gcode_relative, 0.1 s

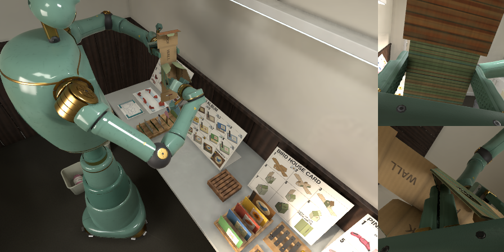R 421 -61 1349, -14 97 -19, -76 2 65, 1. L 440 -11 1464, 0 -98 18, -100 -1 -3, 81. Base. Camera 59 -878 1981, 36 59 -72, 89 -46 6

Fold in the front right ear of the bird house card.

T1 G91 G1 X-0.7 Y-0.7 Z-0.1 A0.3 B-0.3 C-0.4 S0.0
T2 G91 G1 X-0.4 Y0.3 Z0.2 A-0.1 B0.1 C0.2 S70.6
